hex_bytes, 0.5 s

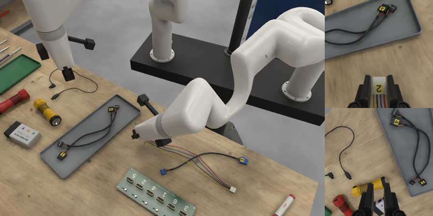R -310 581 622, 0 100 0, 42 0 -91, 14. L -68 705 472, -54 76 36, 75 24 61, 22. Camera 785, 0 78 63, 100 0 0

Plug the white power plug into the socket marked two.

800800800800800800D6A85B78A70374357AB8BFEA
